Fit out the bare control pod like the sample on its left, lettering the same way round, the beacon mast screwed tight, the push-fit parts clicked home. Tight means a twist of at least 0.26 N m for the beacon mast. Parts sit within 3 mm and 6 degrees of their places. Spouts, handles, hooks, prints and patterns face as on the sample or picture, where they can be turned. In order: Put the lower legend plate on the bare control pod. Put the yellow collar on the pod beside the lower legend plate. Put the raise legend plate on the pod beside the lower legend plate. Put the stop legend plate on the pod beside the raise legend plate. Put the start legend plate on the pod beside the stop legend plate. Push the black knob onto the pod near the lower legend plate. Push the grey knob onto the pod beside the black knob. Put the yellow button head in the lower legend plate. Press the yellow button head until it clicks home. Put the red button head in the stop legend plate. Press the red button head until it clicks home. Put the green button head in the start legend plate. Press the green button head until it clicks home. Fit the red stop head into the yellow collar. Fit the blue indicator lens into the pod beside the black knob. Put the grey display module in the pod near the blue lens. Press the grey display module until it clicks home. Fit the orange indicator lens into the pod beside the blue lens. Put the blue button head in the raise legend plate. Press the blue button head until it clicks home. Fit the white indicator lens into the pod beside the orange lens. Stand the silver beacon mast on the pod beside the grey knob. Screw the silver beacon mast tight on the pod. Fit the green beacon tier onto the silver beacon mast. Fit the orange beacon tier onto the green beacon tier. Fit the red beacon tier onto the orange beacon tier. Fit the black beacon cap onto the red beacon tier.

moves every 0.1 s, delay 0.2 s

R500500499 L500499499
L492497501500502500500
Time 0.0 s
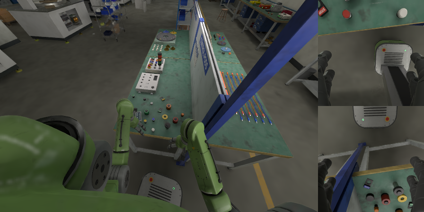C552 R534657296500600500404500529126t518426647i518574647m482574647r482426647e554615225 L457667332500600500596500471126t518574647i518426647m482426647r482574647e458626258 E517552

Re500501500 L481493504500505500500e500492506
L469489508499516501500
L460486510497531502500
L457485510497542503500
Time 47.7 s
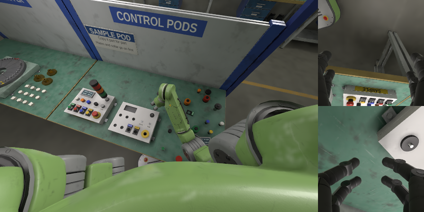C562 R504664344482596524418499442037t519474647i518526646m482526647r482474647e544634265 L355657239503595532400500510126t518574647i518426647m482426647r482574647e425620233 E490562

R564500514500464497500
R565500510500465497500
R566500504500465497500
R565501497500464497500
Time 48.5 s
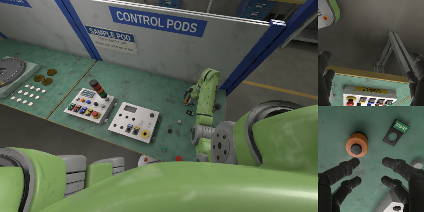C562 R556664350475597499506500400037t519474647i518526646m482526647r482474647e553621278 L355656239503595532400500510126t518574647i518426647m482426647r482574647e425620233 E490562

R548502458500474497500
R544505460500482498500
R533510468499490498500
R522511479
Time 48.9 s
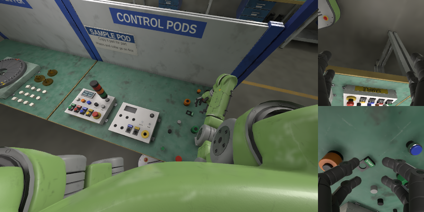C562 R578667336480598490548501412037t519474647i518526646m482526647r482474647e556614274 L355658239503595532400500510126t518574647i518426647m482426647r482574647e425622233 E490562

R511508490499499499500
R504503497
hold
hold
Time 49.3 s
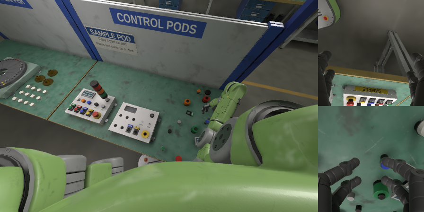C562 R588670327482598488556500417037t519474647i518526646m482526647r482474647e557614270 L355658239503595532400500510126t518574647i518426647m482426647r482574647e425622233 E490562

hold
B499501499
B496505492
B490515478
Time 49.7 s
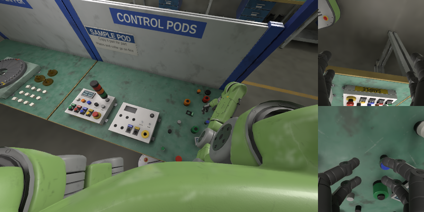C562 R588670327482598488556500417037t519474647i518526646m482526647r482474647e557614270 L355658239503595532400500510126t518574647i518426647m482426647r482574647e425622233 E490562

B483526461
B477536447
R496496495 B473543437
B470549430
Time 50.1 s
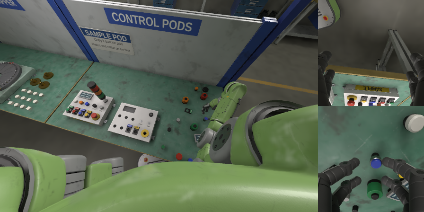C562 R587671326482598488556500417037t519474647i518526646m482526647r482474647e555614268 L354657238502595532400499510126t518574647i518426647m482426647r482574647e423622231 E490562

B469551427
B470549428
B473545434
B476538443
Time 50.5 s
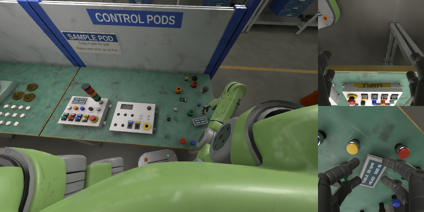C562 R588670327482598488556500417037t519474647i518526646m482526647r482474647e556614271 L355658239503595533400500510126t518574647i518426647m482426647r482574647e424622234 E490562

B481529456
B488519471
B495508487
hold
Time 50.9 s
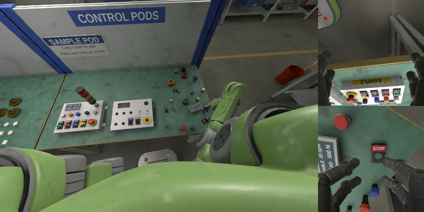C562 R588670327483598489556500417037t519474647i518526646m482526647r482474647e558614271 L355659239503595532400500510126t518574647i518426647m482426647r482574647e426622234 E490562

hold
hold
hold
hold
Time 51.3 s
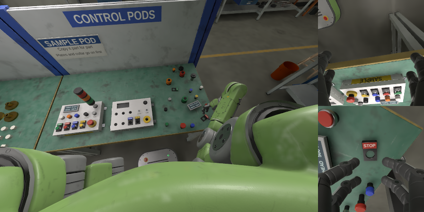C562 R588670327482598488556500417037t519474647i518526646m482526647r482474647e557614270 L355658239503595532400500510126t518574647i518426647m482426647r482574647e425622233 E490562

R499506498t500497500i500502500m500503500r500497500
R500516500
R501524501500499500500i500502500
R502526501
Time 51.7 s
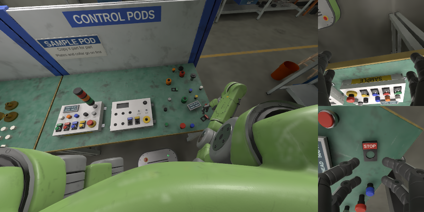C562 R588671327483598488556500417037t519473647i518527646m482527647r482473647e557614270 L355658239503595532400500510126t518574647i518426647m482426647r482574647e425622233 E490562

R502524501501499500500
R501518500
R500510500
hold
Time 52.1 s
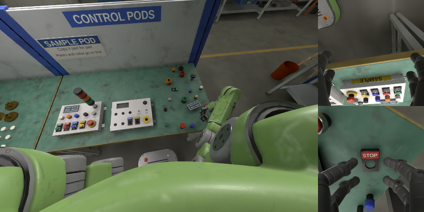C562 R588681327482598488557500418041t519471647i518529646m482529647r482471647e557619270 L355658239503595532400500510126t518574647i518426647m482426647r482574647e424622233 E490562

hold
hold
R502499500t500503500i500498500m500497500r500503500
R503499501t500508500i500492500m500492500r500509500
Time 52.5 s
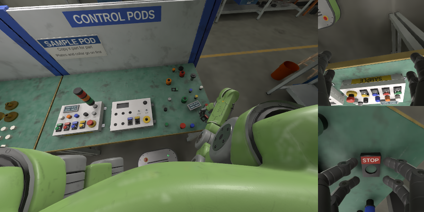C562 R588684327483598488557500418042t519471647i518529646m482529647r482471647e557620270 L355658239503595532400500510126t518574647i518426647m482426647r482574647e425622233 E490562

Rt500501500i500498500m500498500r500502500
R500498500t500505499i500492498m500492498r500508498
R496489501t500501500i500500501m500496500r500504500
R489478505500499500500t499500500i500501500m500496500r500504500
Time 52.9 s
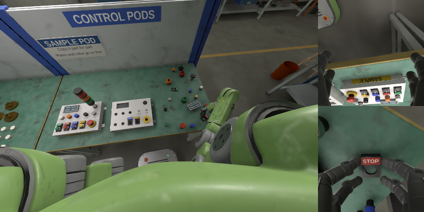C562 R588684328483598488557500418034t519475647i518525646m482524647r482476647e557620271 L355658239503595532400500510126t518574647i518426647m482426647r482574647e425622233 E490562

R472473512500497500500t500499501i500501501m500500501r500500501
R455475519500495500500t500504499i500494499m500496499r500504499
R443482523500492499500t500502500i500498500m500498500r500502500
R439489523500488499500t500502500i500498500m500500501r500501500
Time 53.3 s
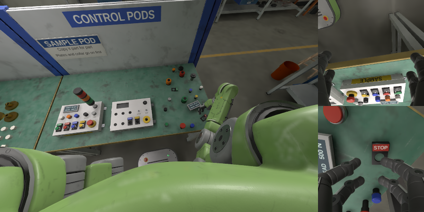C562 R580675331484598488559500419031t518476647i518524647m482520646r482480647e556618270 L355658239503595532400500510126t518574647i518426647m482426647r482574647e424622233 E490562

R436493518501485500500t500503499i500496499m500496499r500505499
R435494513501484500500t500502500i500498500m500499500r500500501
R434495506501484500500i500498500m500497499r500502500
R433495501501484500500t500504499i500494498m500493498r500506498
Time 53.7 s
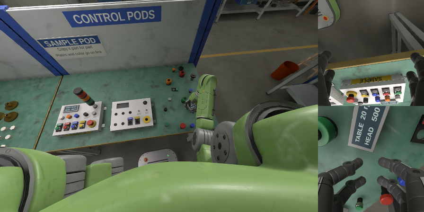C562 R555670339488598486572499431023t518480646i518519646m482517646r482484646e551616272 L355658239503595532400500510126t518574647i518426647m482426647r482574647e425622233 E490562

R433494496502484501500t500501500i500499500m500499500r500500499
R433494492502484501500i500501501m500503501r500497501
R434494489501483501500t500499501
R434495487501483500500r500497501
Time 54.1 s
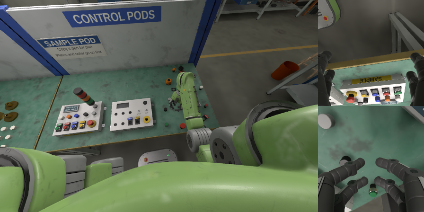C562 R528668339493599486586499449018t518482646i518516645m482514645r482486645e546616273 L355658239503595532400500510126t518574647i518426647m482426647r482574647e425622233 E490562

R435495486501484500500
R435495484502484501500
R435495482502484501500
R436495481501484501500
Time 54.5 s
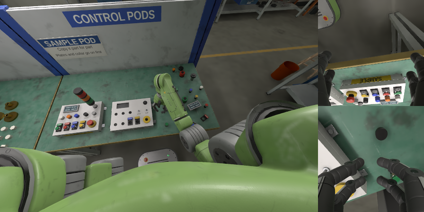C562 R500666334497599486596499471020t518482647i518518647m482518646r482482647e539616275 L355658239503595532400500510126t518574647i518426647m482426647r482574647e425622233 E490562

R436495480501484501500
R437495479501484501500
R437496477502484501500
R437497477502485501500
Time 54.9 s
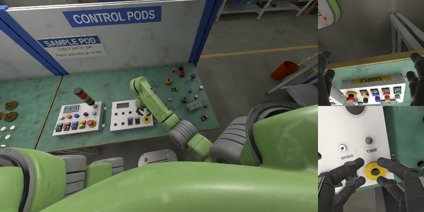C562 R474664326500599488600499494020t518482647i518518647m482518646r482482647e528614279 L355658239503595532400500510126t518574647i518426647m482426647r482574647e425622233 E490562

R438501477501489502500
R443505479500493502500
R458511484500496501500
R474513489
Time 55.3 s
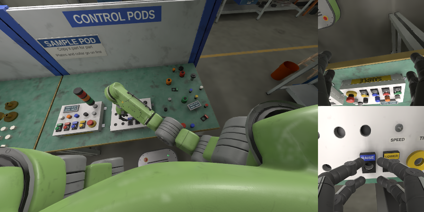C562 R448664317503599490599499512020t518482647i518518647m482518646r482482647e513612281 L355658239503595532400500510126t518574647i518426647m482426647r482574647e425622233 E490562

R489510494
hold
R501500500
hold
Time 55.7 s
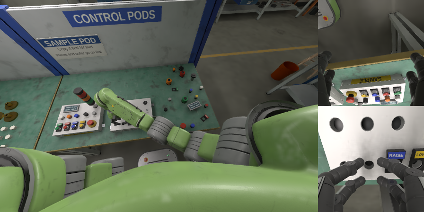C562 R439668313503599490599499515020t518482647i518518647m482518646r482482647e504611282 L355658239503595532400500510126t518574647i518426647m482426647r482574647e426622233 E490562

R502499500t500497500i500503500m500503500r500497500
R511495503t500492500i500509500m500509500r500492500
R523491507500501501500t500490500i500510500m500511500r500490500
R540492513500503500500i500508500
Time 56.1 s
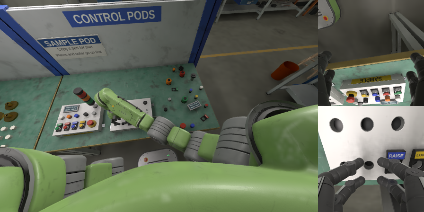C562 R439668313502599490599499515023t518480647i518519647m482519646r482480647e504611282 L355658239503595532400500510126t518574647i518426647m482426647r482574647e426622233 E490562

R553496518500506500500
R560499521499509500500
R562501521498512499500
R562502521498515499500
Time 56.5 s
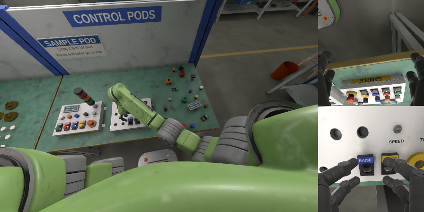C562 R456665320500599490600501509041t518471647i518528647m482529647r482472647e515614280 L355658239503595532400500510126t518574647i518426647m482426647r482574647e426622233 E490562

R562503520498516499500
R563503519498515499500
R564503518498515499500
R565504517499516499500
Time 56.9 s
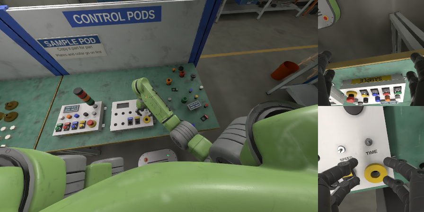C562 R481666328498599487599501488042t518471647i518529647m482529647r482471647e529616278 L355658239503595532400500510126t518574647i518426647m482426647r482574647e425622233 E490562

R565504515499516499500
R565504514499515499500
R565504513498515500500
R565504511498516500500
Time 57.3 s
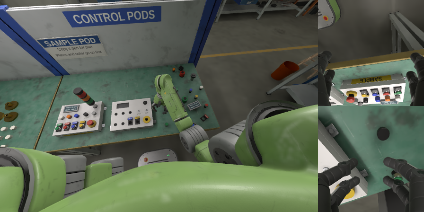C562 R507668335495599486594500466042t518471647i518529647m482529647r482471647e539617275 L355658239503595532400500510126t518574647i518426647m482426647r482574647e425622233 E490562

R566504509499516500500
R567504506499515500500
R567504502499515500500
R567504496499515499500
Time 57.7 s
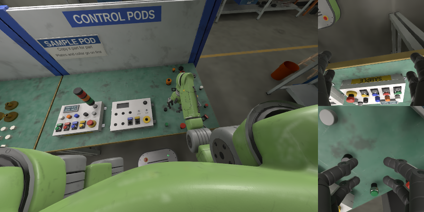C562 R533669340490598486584501446042t518471647i518529647m482529647r482471647e546617273 L355658239503595532400500510126t518574647i518426647m482426647r482574647e425622233 E490562

R566505491499515499500
R565505485498515500500
R563505481498514500500
R560506477499511500500
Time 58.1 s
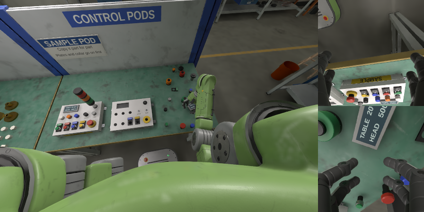C562 R559671338486598487571500430042t518471647i518529647m482529647r482471647e551617272 L355658239503595532400500510126t518574647i518426647m482426647r482574647e425622233 E490562

R555508476500508500500
R543510481
R529512488
R514509494499500499500
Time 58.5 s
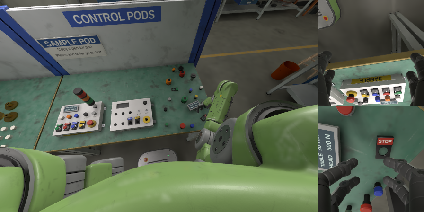C562 R583673330483598488560501420042t518471647i518529647m482529647r482471647e555616271 L355658239503595532400500510126t518574647i518426647m482426647r482574647e425622233 E490562

hold
R501500499
hold
R501501499
